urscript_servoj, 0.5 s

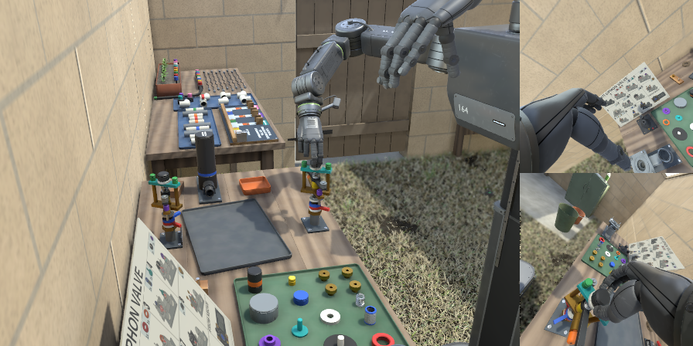R joints 101 68 -117 114 111 -41 -41, 444 -210 1044, 0 1 -100, 30 95 0, 23, tips 12 21 105, 20 56 105, 5 56 105, -8 34 55, -18 33 50. L joints 153 52 -131 85 108 -72 24, 542 338 1390, 0 0 -100, -100 0 0, 81, tips 13 10 103, 18 -89 104, 3 -90 105, -11 -90 102, -24 -88 86. Torso joints 837. Base. Camera 904 849 1522, -26 -88 -40, -96 29 -3
servoj([1.7614, 1.1815, -2.0482, 1.9889, 1.9430, -0.7171, -0.7129]) # right
rq_move(183) # right
set_thumb([0.012, 0.021, 0.105]) # right
set_index([0.020, 0.056, 0.105]) # right
set_middle([0.005, 0.056, 0.105]) # right
set_ring([-0.008, 0.034, 0.055]) # right
set_little([-0.018, 0.033, 0.050]) # right
servoj([2.6686, 0.9131, -2.2888, 1.4771, 1.8879, -1.2613, 0.4149]) # left
rq_move(0) # left
set_thumb([0.013, 0.010, 0.103]) # left
set_index([0.018, -0.089, 0.104]) # left
set_middle([0.003, -0.090, 0.105]) # left
set_ring([-0.011, -0.090, 0.102]) # left
set_little([-0.024, -0.088, 0.086]) # left
set_torso([0.837])
set_base([0.000, 0.000, 0.0000])

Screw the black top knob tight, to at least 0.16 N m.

servoj([1.7995, 1.2034, -2.0940, 2.0566, 1.7660, -0.6430, -0.4241]) # right
rq_move(255) # right
set_thumb([0.020, 0.070, 0.072]) # right
set_index([0.016, 0.028, 0.091]) # right
set_middle([0.004, 0.034, 0.093]) # right
set_ring([-0.008, 0.034, 0.051]) # right
set_little([-0.017, 0.033, 0.046]) # right
servoj([2.6692, 0.9158, -2.2892, 1.4770, 1.8877, -1.2616, 0.4127]) # left
